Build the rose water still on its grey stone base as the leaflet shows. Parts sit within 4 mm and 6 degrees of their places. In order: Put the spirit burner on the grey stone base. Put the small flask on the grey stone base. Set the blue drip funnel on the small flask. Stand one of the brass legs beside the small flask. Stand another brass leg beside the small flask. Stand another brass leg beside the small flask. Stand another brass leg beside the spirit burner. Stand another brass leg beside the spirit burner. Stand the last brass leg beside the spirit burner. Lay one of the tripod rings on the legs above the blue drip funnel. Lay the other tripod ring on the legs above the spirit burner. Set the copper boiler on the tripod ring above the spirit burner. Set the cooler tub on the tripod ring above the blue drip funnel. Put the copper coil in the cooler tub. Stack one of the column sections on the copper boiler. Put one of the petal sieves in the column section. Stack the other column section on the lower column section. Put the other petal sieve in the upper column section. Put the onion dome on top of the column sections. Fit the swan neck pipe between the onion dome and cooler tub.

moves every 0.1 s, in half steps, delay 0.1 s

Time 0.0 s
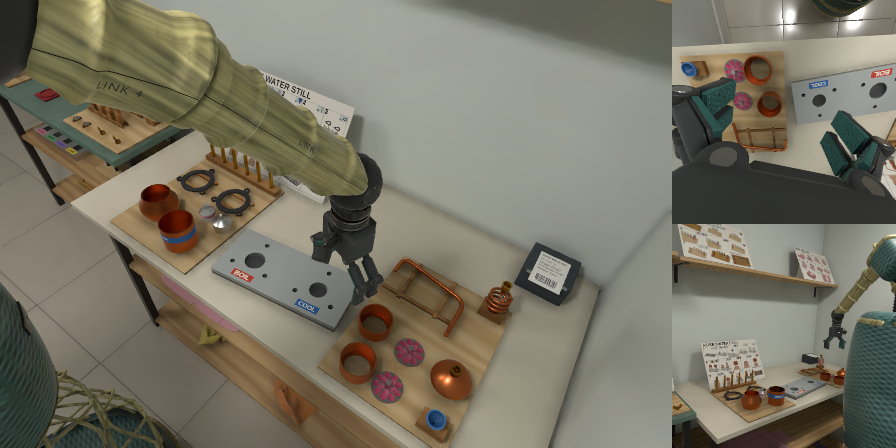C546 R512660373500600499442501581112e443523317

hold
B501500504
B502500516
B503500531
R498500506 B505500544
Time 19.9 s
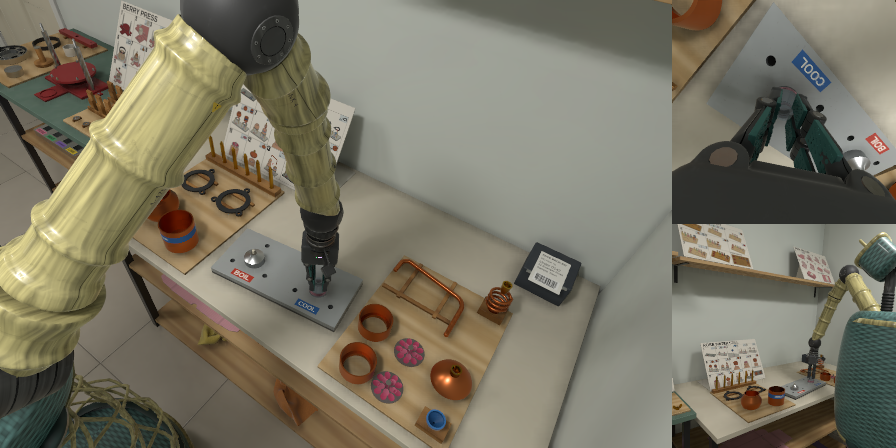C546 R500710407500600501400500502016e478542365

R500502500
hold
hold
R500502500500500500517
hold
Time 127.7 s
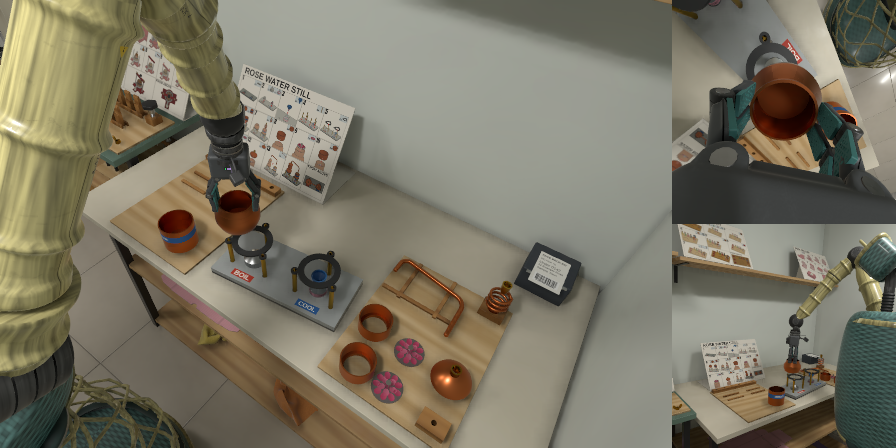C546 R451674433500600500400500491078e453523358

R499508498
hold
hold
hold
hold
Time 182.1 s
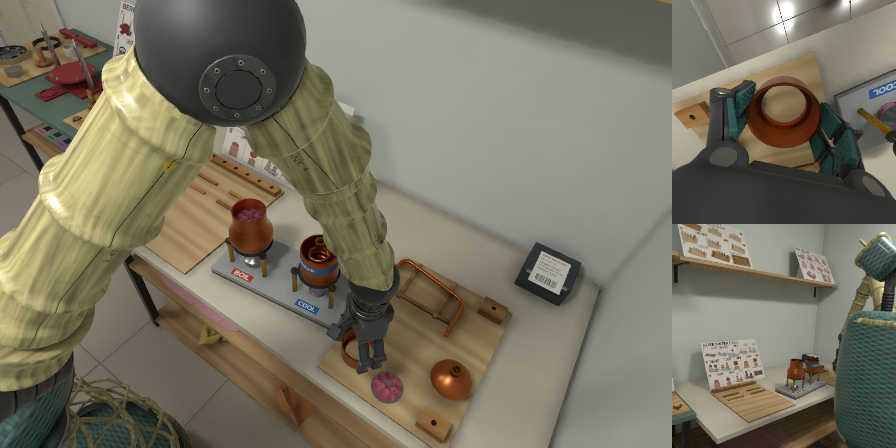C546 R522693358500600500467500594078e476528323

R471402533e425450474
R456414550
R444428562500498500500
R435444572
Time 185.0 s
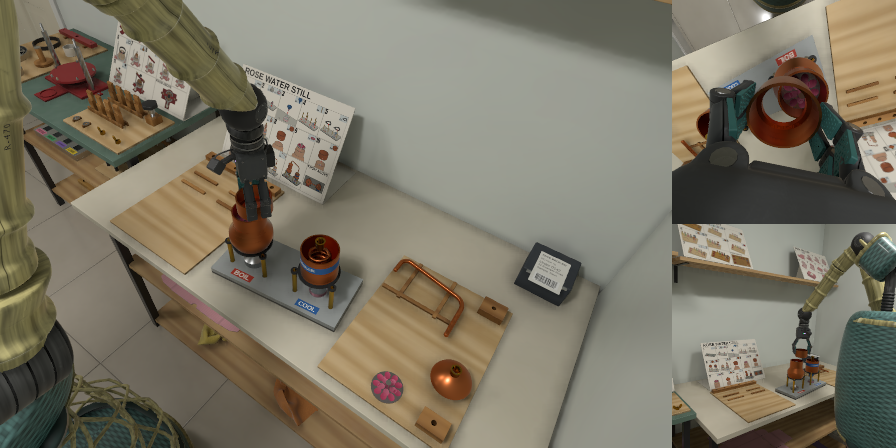C546 R462662424500600500466500594078e427513357

R481512517
R483510516
R488508512
R491508508
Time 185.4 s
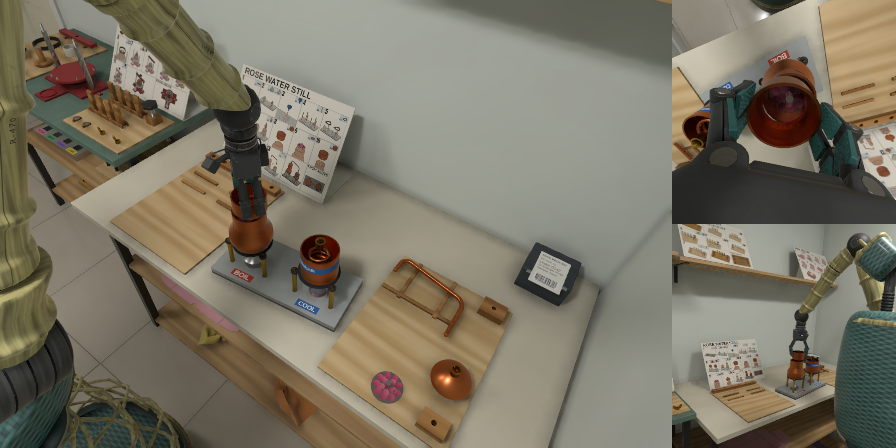C546 R459665428501600500466501594078e425514361

R495508504
R498510501
R500514500
R500514500
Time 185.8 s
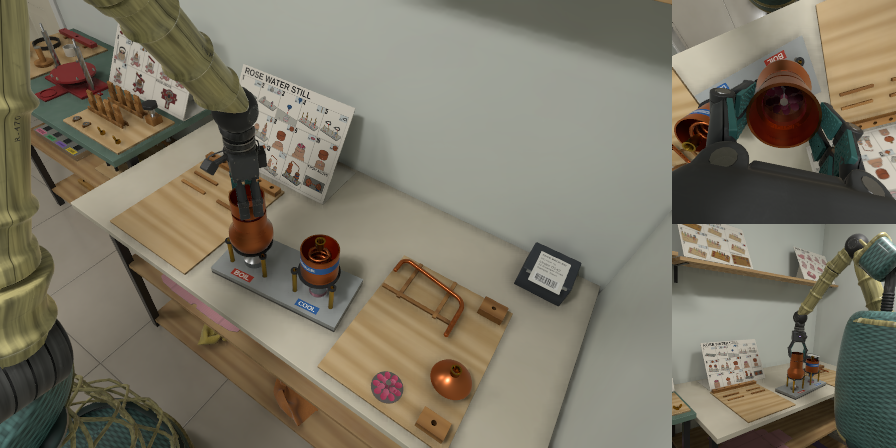C546 R458667428500600500466500594078e426515363

R500508500
hold
hold
R498502501
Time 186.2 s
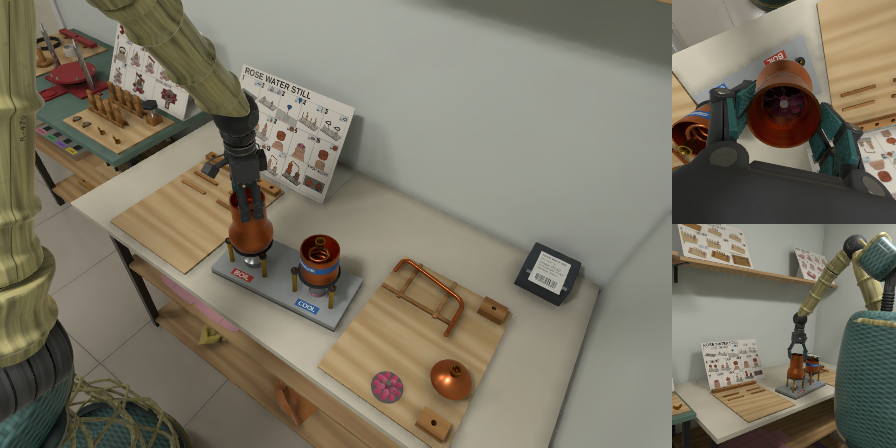C546 R458669428500600500466500594078e426516364

R498502501500500500517
hold
R500502500
hold
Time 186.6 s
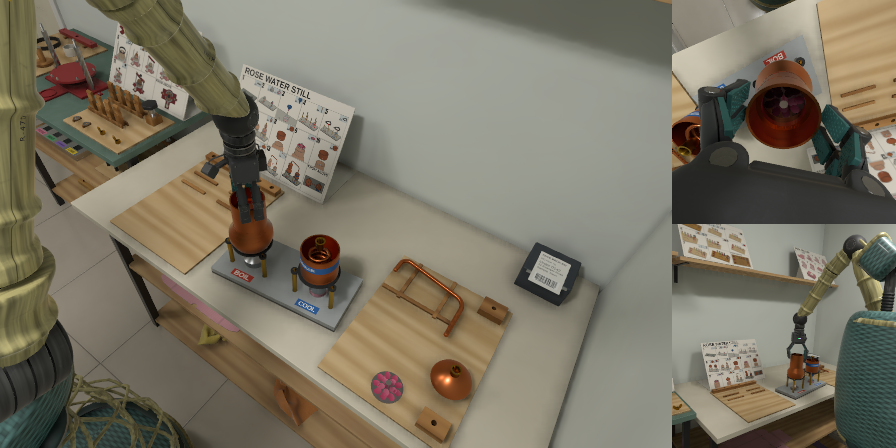C546 R458669429500600500466500594095e426516364

hold
hold
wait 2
R499482498
R499460498
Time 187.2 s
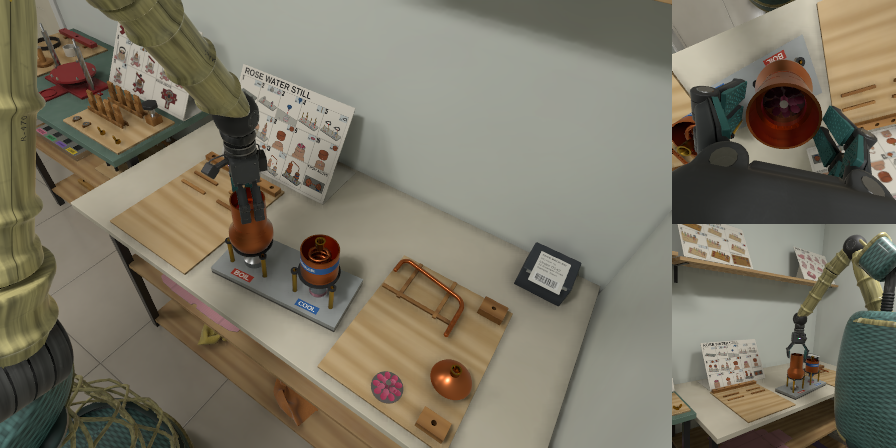C546 R458668429500600500466500594095e426515363

R503432497
R510416489500500500497e485472430
R534426468500502500500
R557450445500504500496
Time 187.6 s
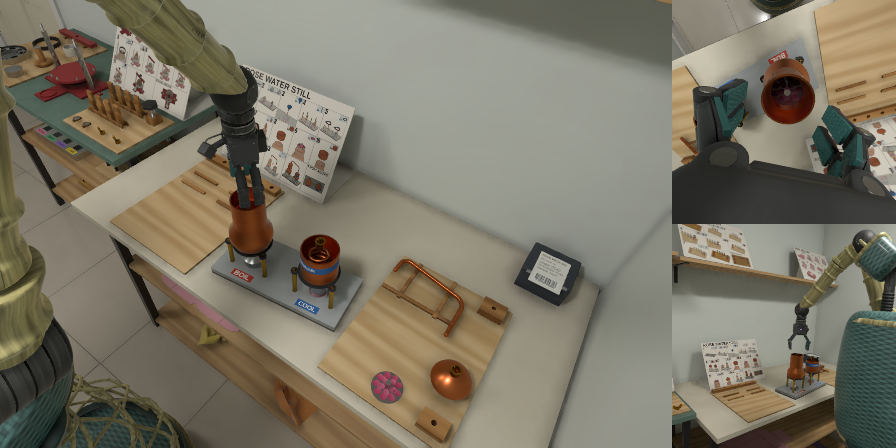C546 R463650423501600501467500594090e423510349

R569488433
R572518429500502500497
R574532429
R572536425498502501497
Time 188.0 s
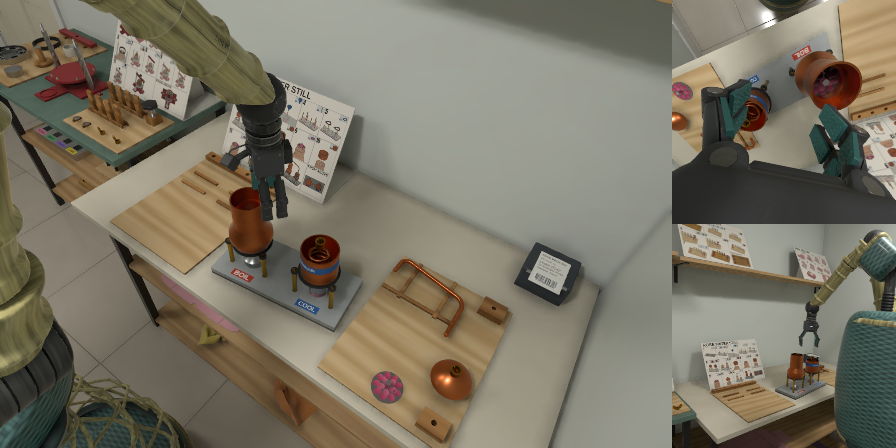C546 R477653410500600501468499595086e432509339

R572536425497504499500
R573536427499504498497e553512477
R571536428e556514473
R572536425499502498497e551516476
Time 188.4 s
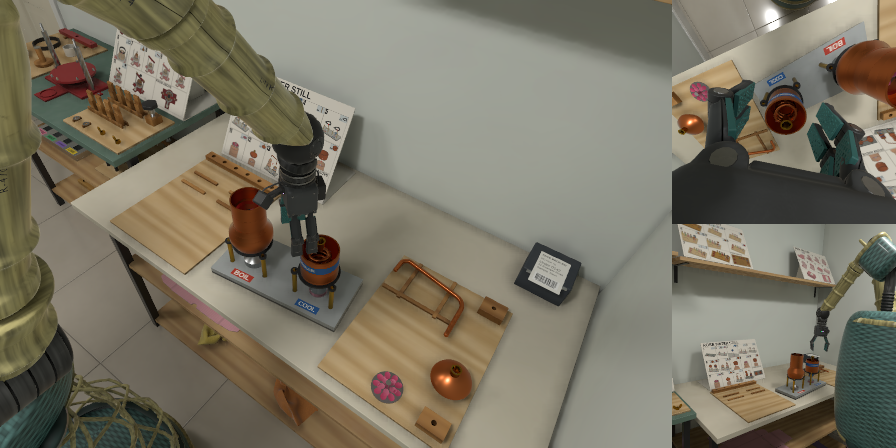C546 R493661394499600501470499595080e445512332

R574536424e549518478
R573536427497504499500e551520476
R571536428e551522476
R573536427499502498495e550522474
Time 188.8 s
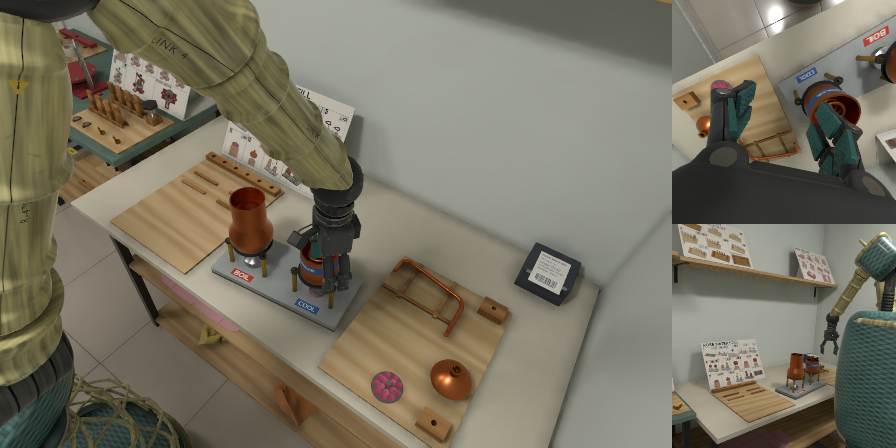C546 R509669378499600501472499596077e457517325

R573534427499502498500e552522473
R572536425499502498497e551526471
R571542428499504498500e552530473
R568548431499504498497e555534476
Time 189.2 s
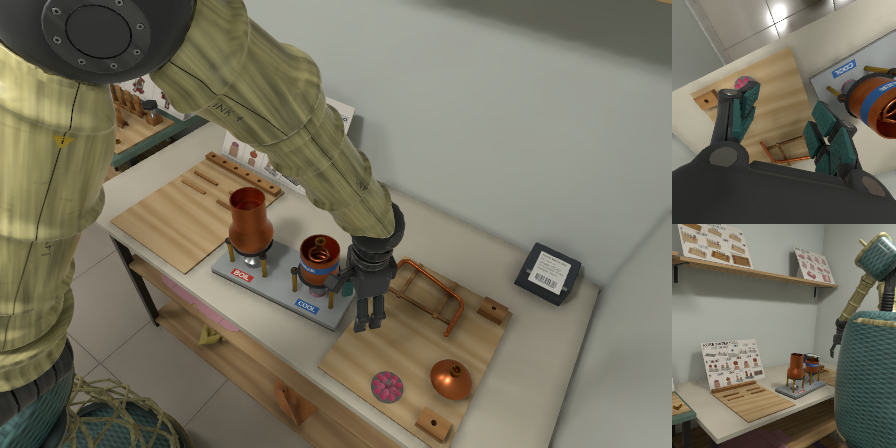C546 R526678360499600502474498597067e469523317

R562560436e562540486
R552572444497502497500e566546495
R541582458497502497497e564550507
R527584471499502498496e560550517
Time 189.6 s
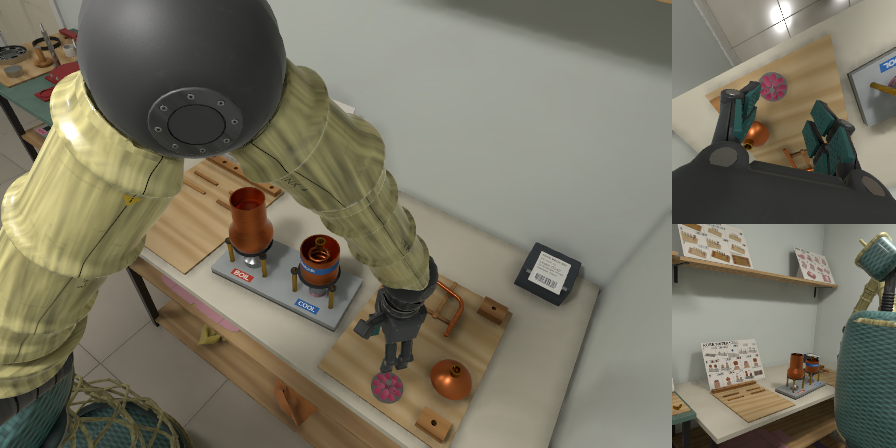C546 R536692350499600501475499597063e483533314

R514574483e549544522
R505558491499502498500e538536523
R499540498
R497524499
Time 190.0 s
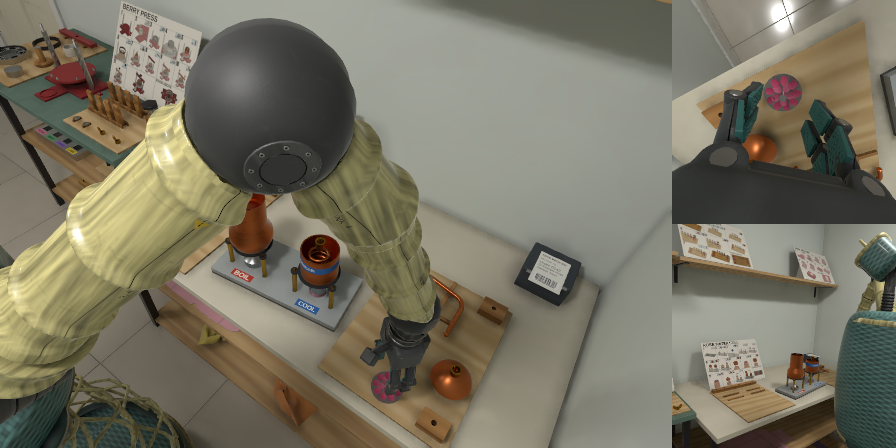C546 R538705348499600501477499597062e492541318

R497510499
hold
R498500501
hold
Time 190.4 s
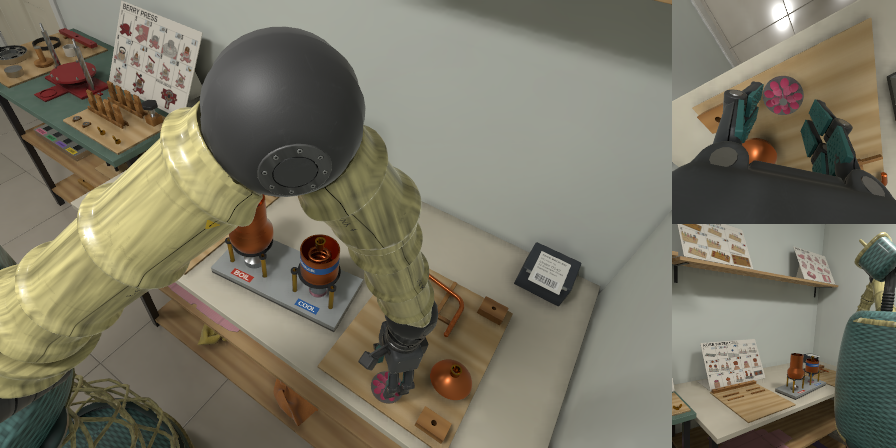C546 R538707348500600501476499597062e493542319

hold
R500498500
hold
hold
R502516499500500500484
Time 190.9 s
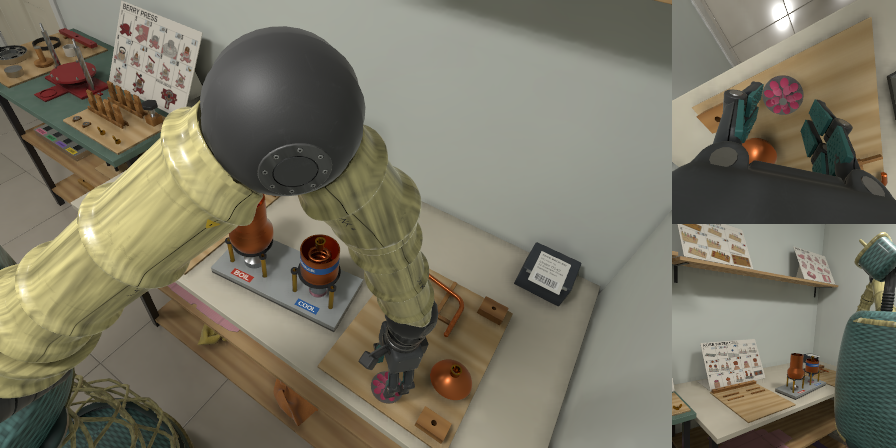C546 R538707348500600501476499597062e493542319

R504534498500500500472
R504542498
R500540500
R498532501
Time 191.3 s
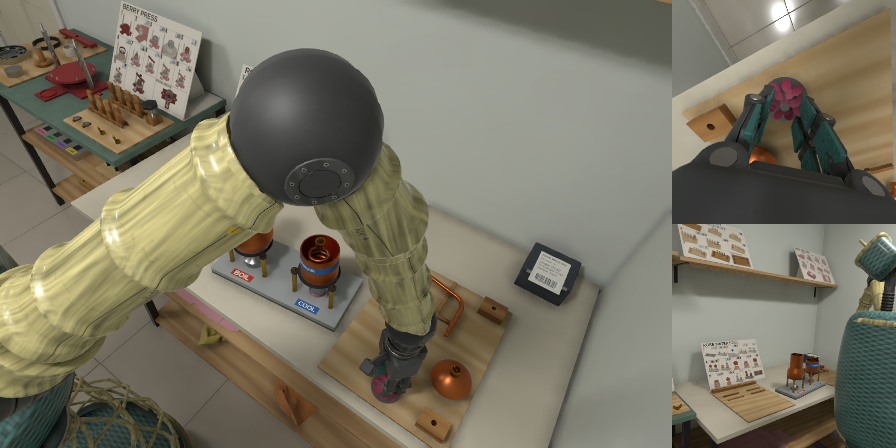C546 R539715348500600500476499597034e498548322

R498520501
hold
hold
R497498499500500500466
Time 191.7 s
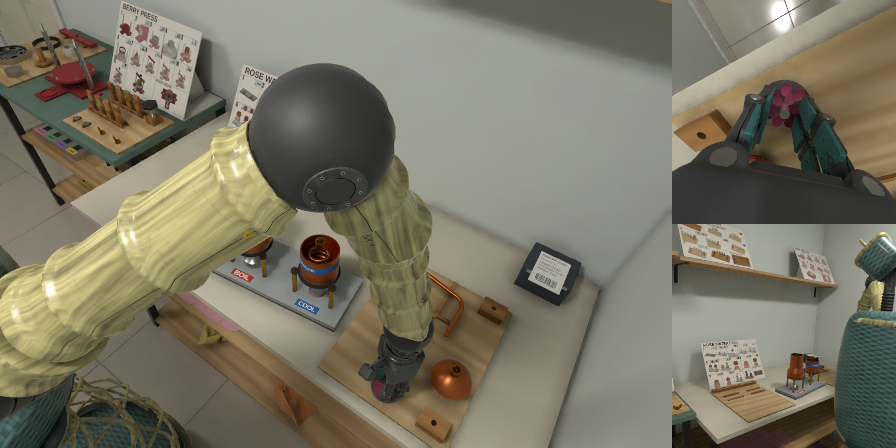C546 R539718348500600501476499597034e500550323

hold
R500500500
hold
hold
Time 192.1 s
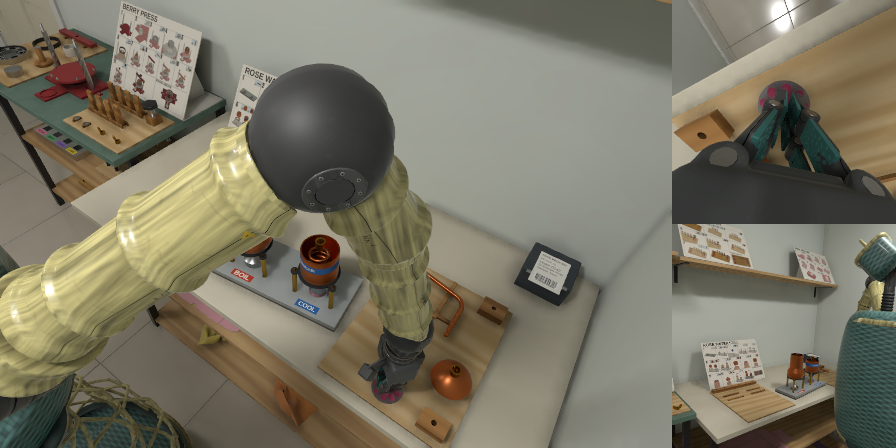C546 R539718348500600501476499597004e500550323

hold
R498480501
R498456501
R493428505
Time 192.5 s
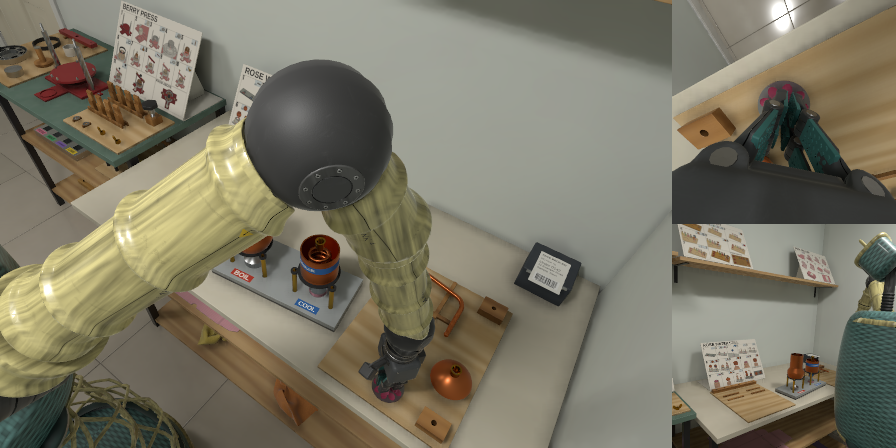C546 R539714348500600501476499597004e497547322

R488408512
R477400523e433436481
R465404535e430438489
R455414546e430442504
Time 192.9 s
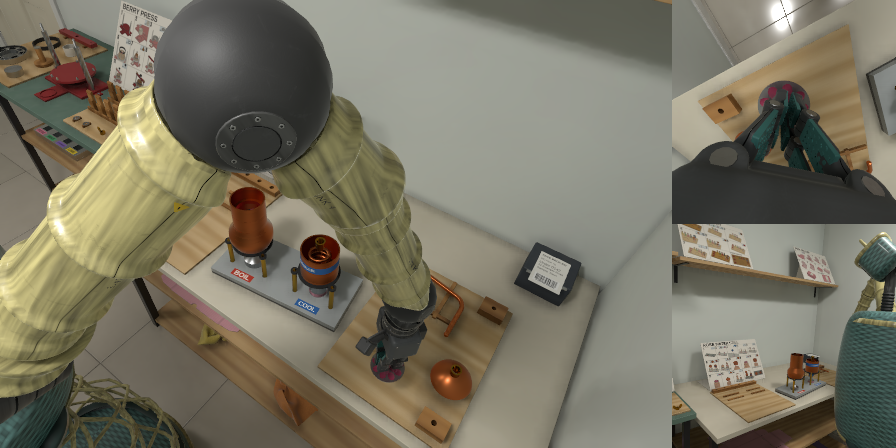C546 R534693352500600501477499597004e483533318

R444424557e432448514
R437436565e433454523
R430446570e438462527
R429452572e438466529
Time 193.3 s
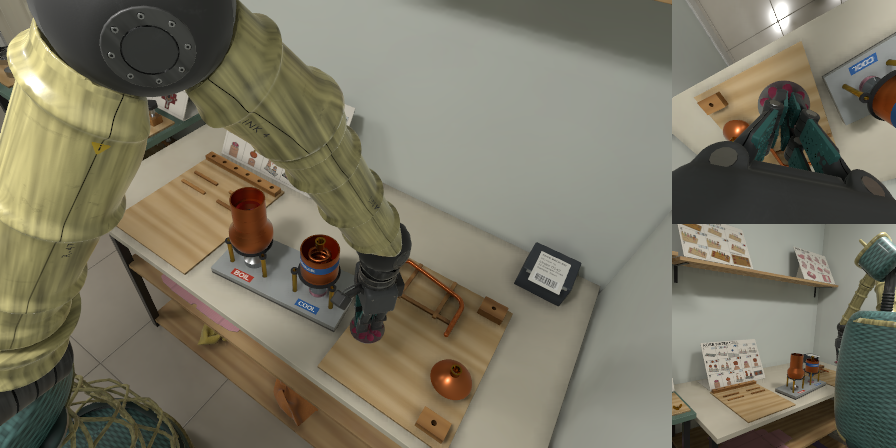C546 R521679366501600500477500597004e467522324

R427454573e440468528
R427454573e441472526
R426456571e442474523
R427454573e442476521
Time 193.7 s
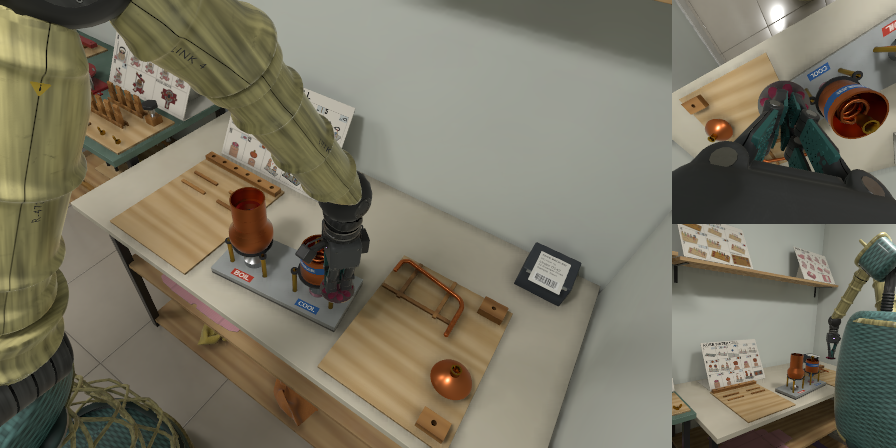C546 R505669381501600500477500597004e453516331

R427454573e441478519
R427456573e443482519
R427456573e444484518
R427454573e445484515
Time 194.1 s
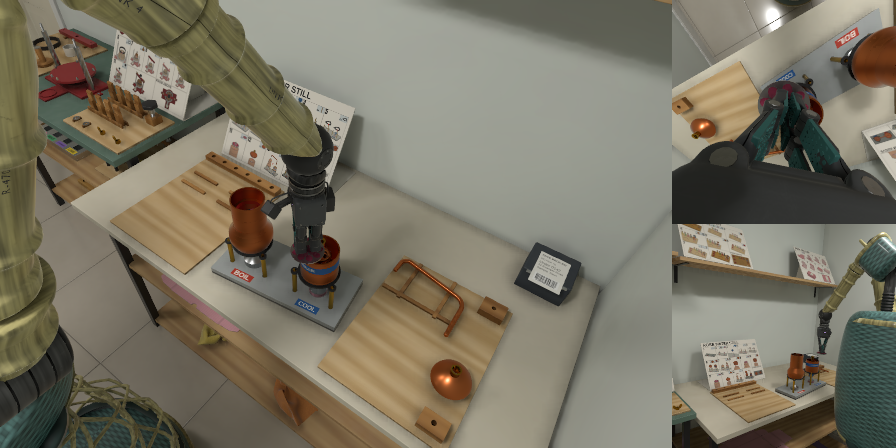C546 R490659397501600500477500597004e439511336

R425454574e445486515
R425456572e446490517
R427458573e449492518
R431468572e458496523
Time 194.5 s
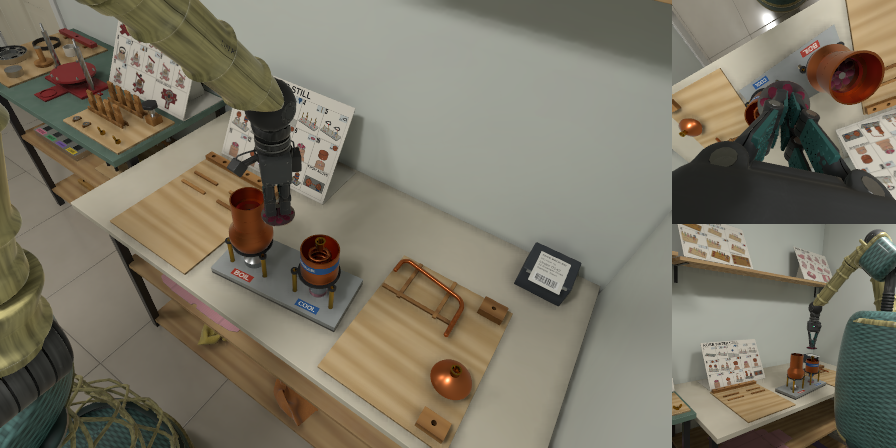C546 R474649413501600500477500597004e426508341

R437484565e466500528
R456512545e488506533
R474538525e507510536
R490540511e515510529
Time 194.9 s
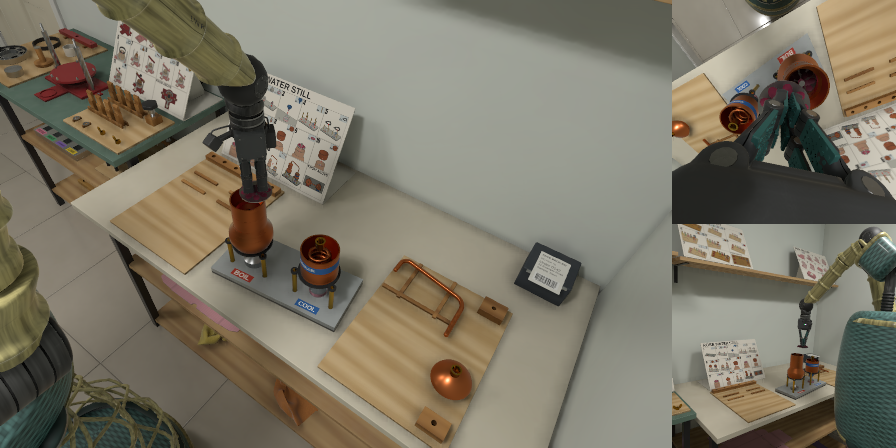C546 R464651423500600500477500597004e421509349

R497526503e512508517
R498510501e507504506
hold
hold
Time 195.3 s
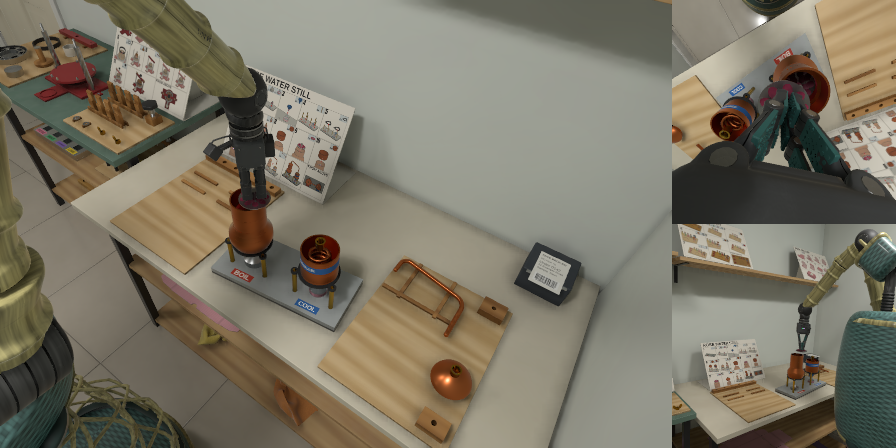C546 R463654423500600500477500597004e423510351

hold
hold
R493502505
R489506509
R486508513
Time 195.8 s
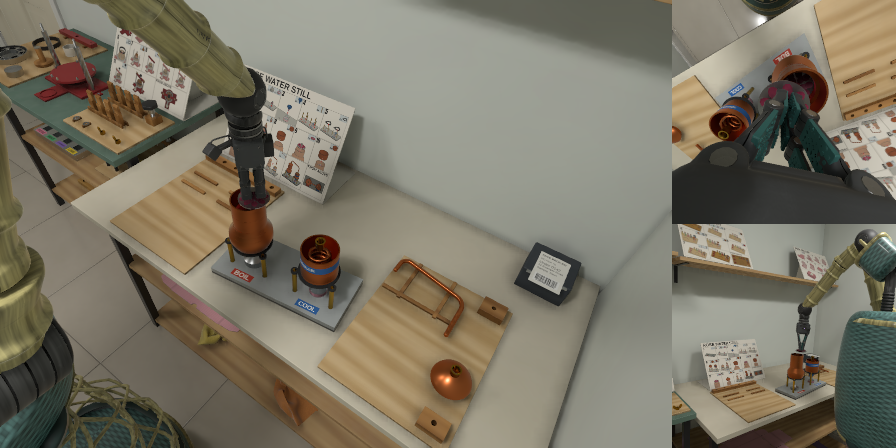C546 R462655424500600500477500597004e422511352

R483510516
R485510515
R486510513
R489510509
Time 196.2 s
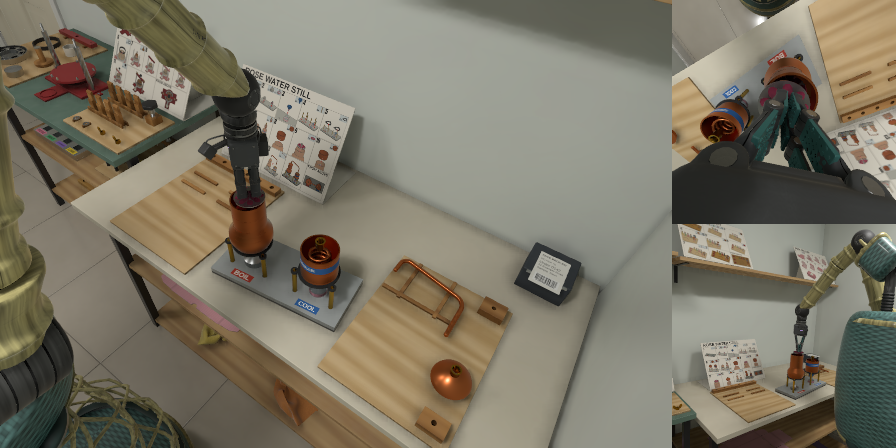C546 R459658428500600500477500597004e421512356

R492508506
R495508504
R498512501
R500518500
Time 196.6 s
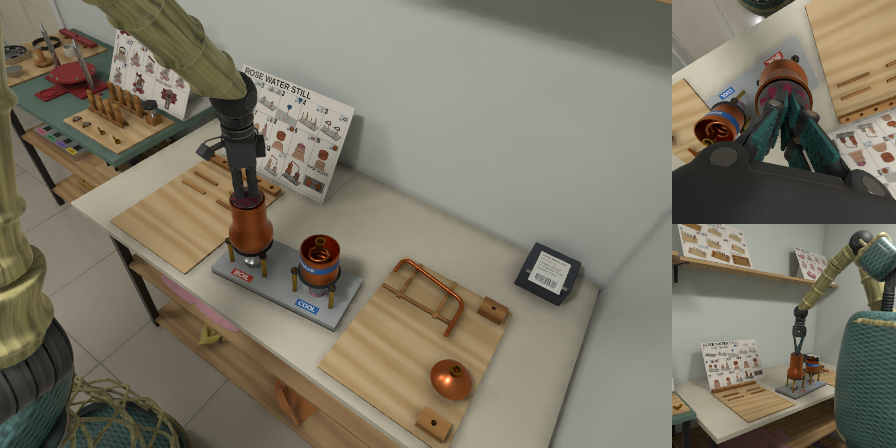C546 R458660428500600500477500597004e421512358

R500524500
R500524500
R500522500
R499520498
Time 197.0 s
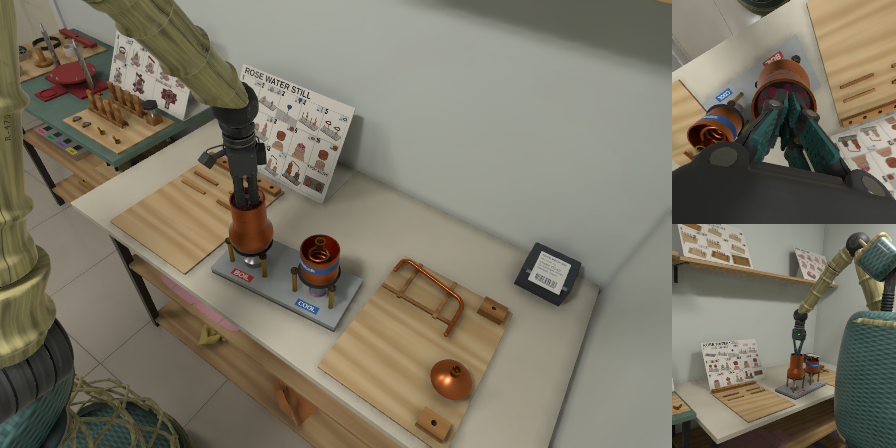C546 R458665428500600500477500597004e423514362

R499516498
R500512500
R498508501
R498504501
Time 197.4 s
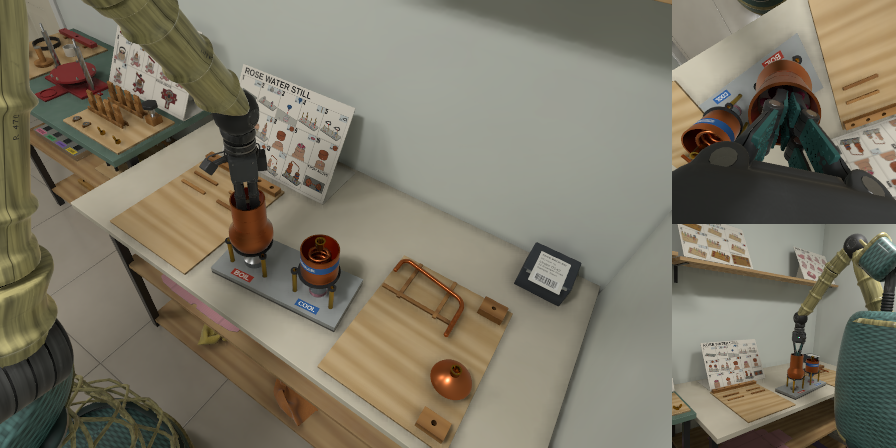C546 R458668428500600500477500597004e424515364

hold
hold
R500502500500500500511
hold
hold
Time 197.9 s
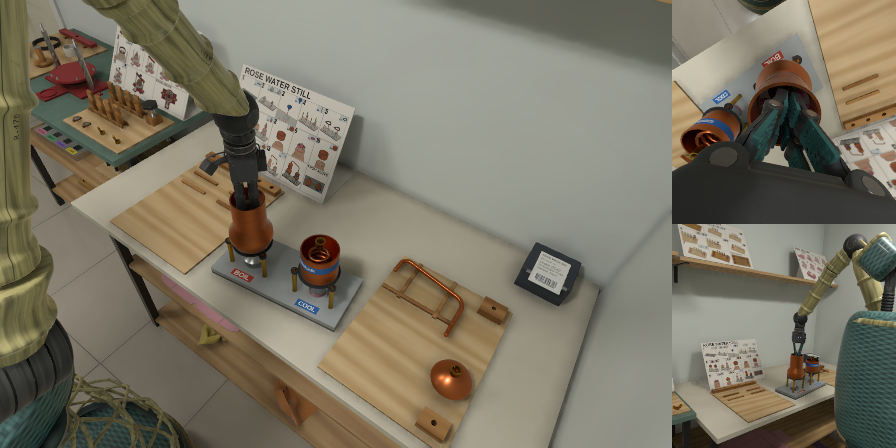C546 R458668428500600500477500597010e424515364

hold
hold
hold
R500482500
R500460500
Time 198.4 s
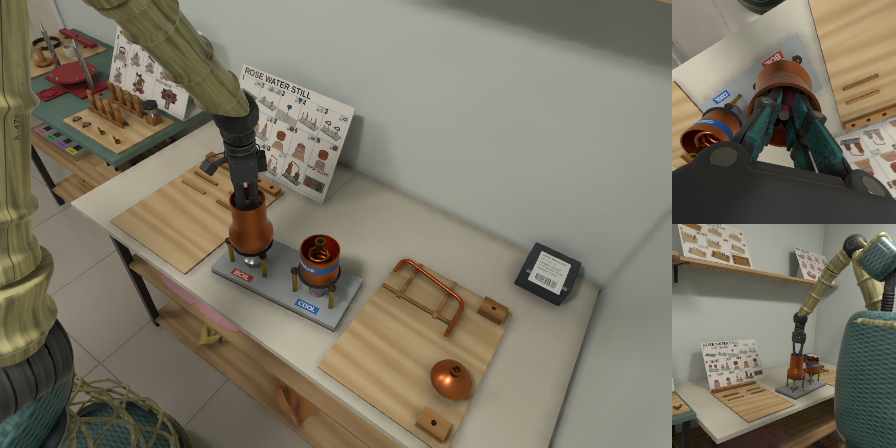C546 R458668428500600500477500597017e424515363

R505432496
R515416489500500500504
R541432473e505480437
R568464455498500501507e531490447
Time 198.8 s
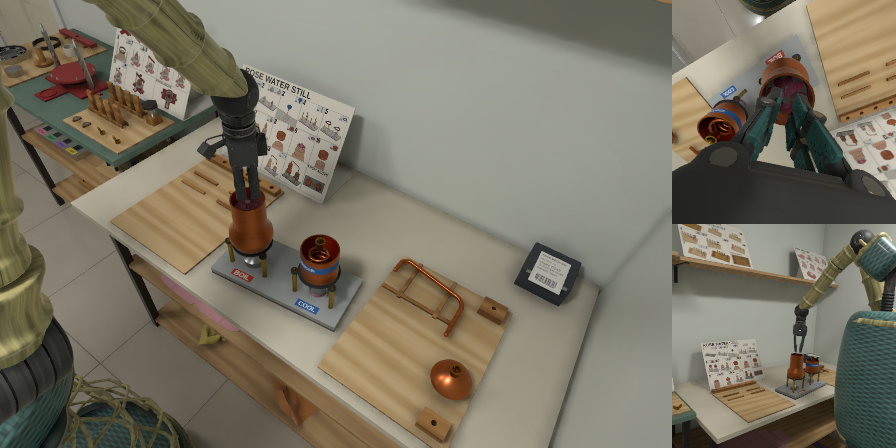C546 R461653427500600501477499597020e421510351

R585500445e550500465
R588522442500502500504e558506479
R584532443e559510485
R584532442499500498503e560514487
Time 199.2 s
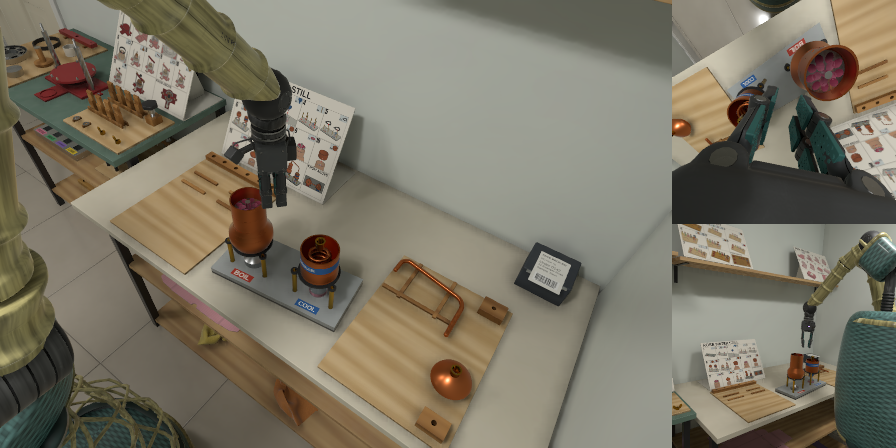C546 R479653415499600501477499597028e434511344

R585534441e559516485
R586534443499500498504e559518485
R586534443e561520484
R586532443497502499503e561520484
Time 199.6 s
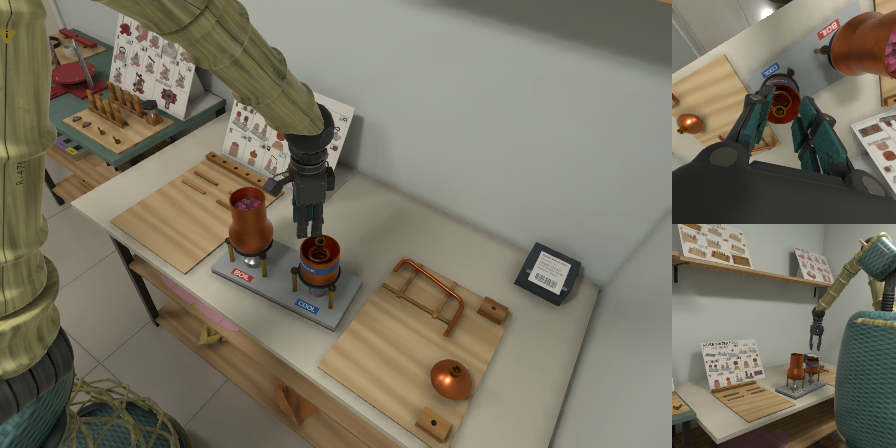C546 R500661400499600501477499597035e448515339

R586532443
R586532443499500498504
R585532441
R585534441499500498504
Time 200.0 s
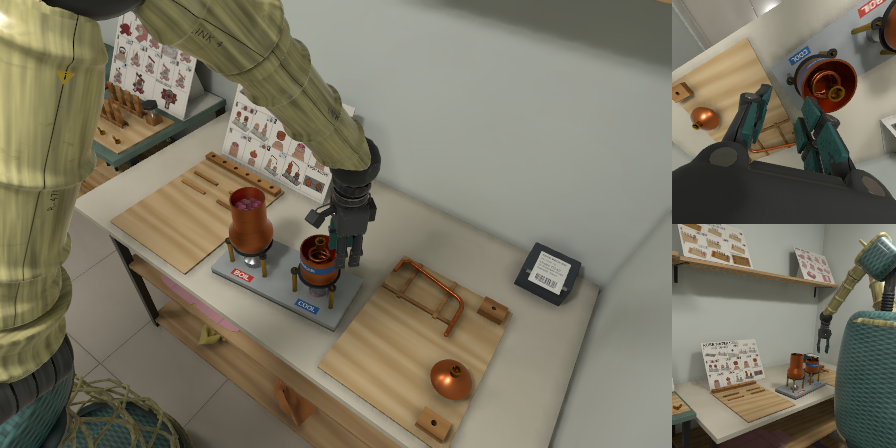C546 R519668387499600500478499598043e462520334

R586534443e559532476
R586532443499502498503e558534473
R585532441e556534473
R585532441499500498504e556536473
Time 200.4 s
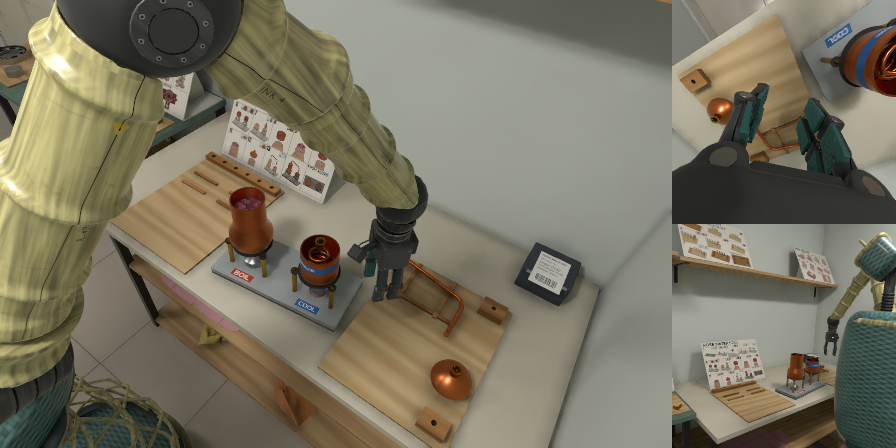C546 R536674376499600500479499598050e475528327

R586532443e556540473
R586532443499500498503e553542472
R588532442e553544470
R584532443499502498503e551546471
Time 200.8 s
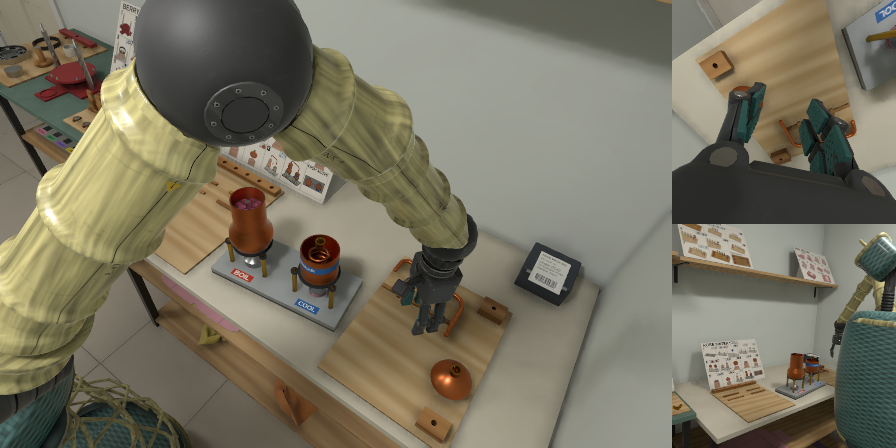C546 R555681363499600500478499598057e488537319

R575536447e548546475
R566540456e546546480
R547546468e540542491
R525548482e530534500
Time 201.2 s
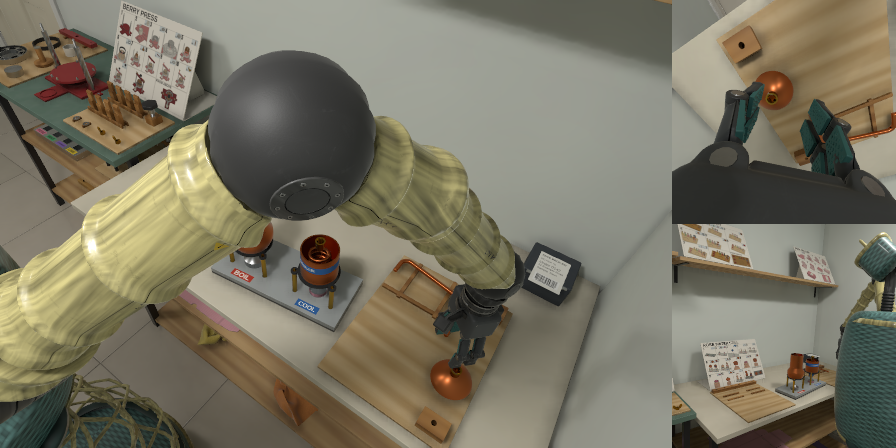C546 R571690353499600500479500598060e498548314

R508536492e518522507
R502522499499500498503e509512507
R496508502499500498503e504506505
Re502502499
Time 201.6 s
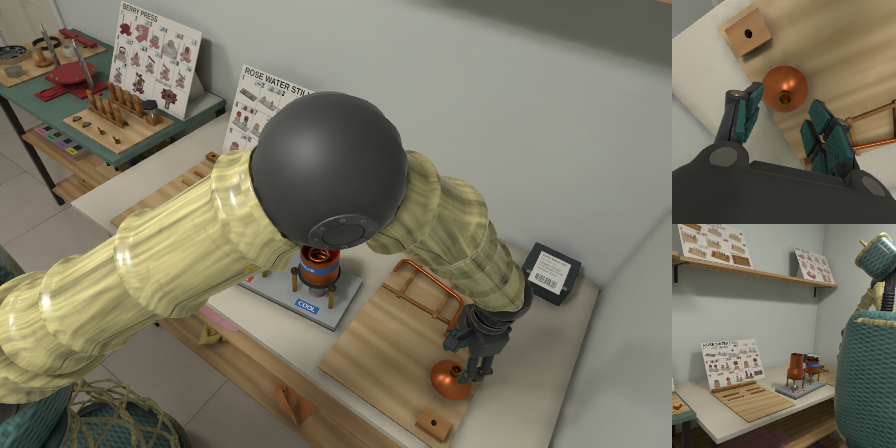C546 R574697351499600500479500598063e501551315

hold
hold
hold
hold
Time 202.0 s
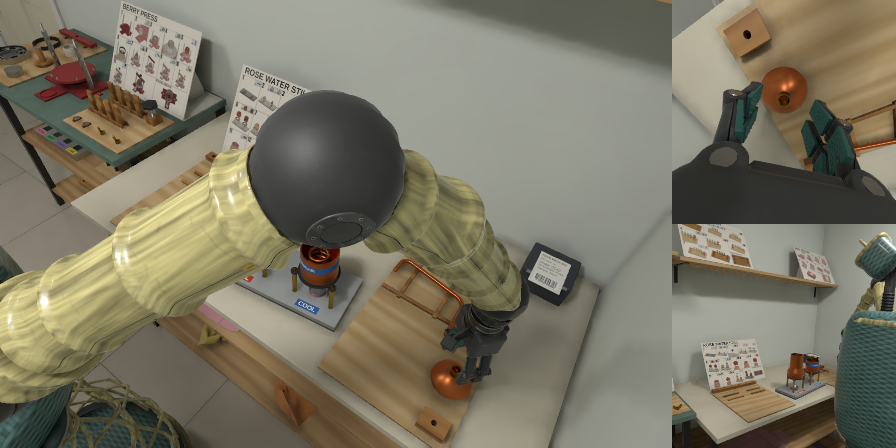C546 R573697351500600500479500598063e501551315

hold
hold
hold
hold
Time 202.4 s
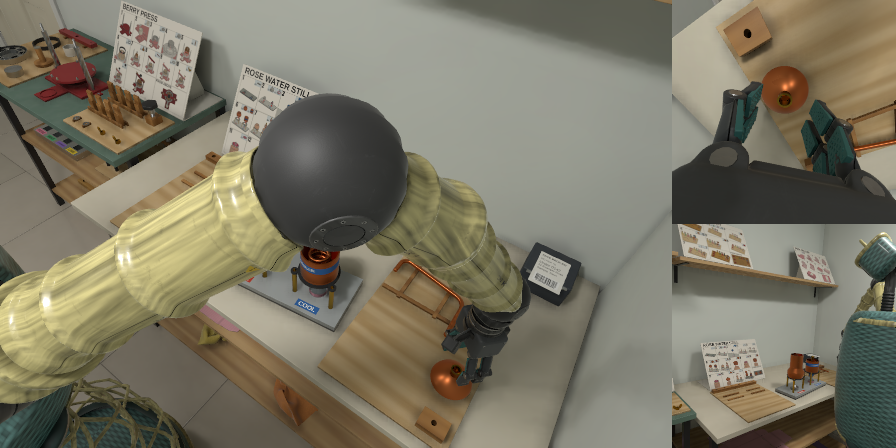C546 R573697351499600500479500598063e501551315

hold
R498496501
hold
hold
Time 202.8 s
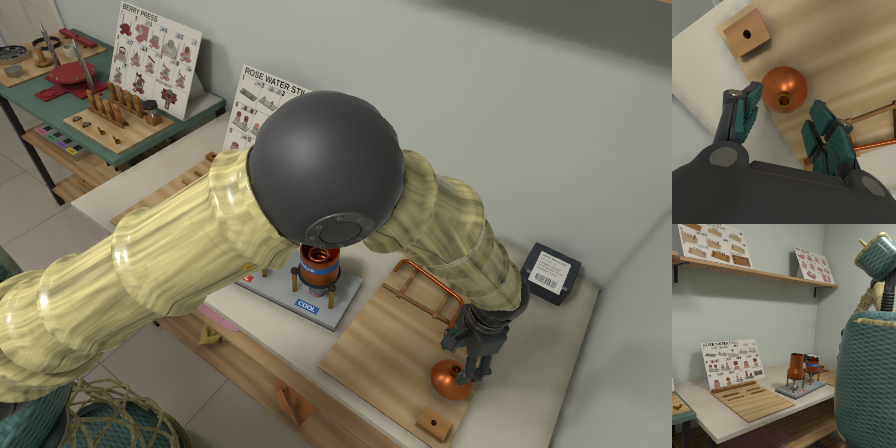C546 R573697351500600500479500598063e501551315

hold
R497514499500500500490
R497532499500500500482
R500542500
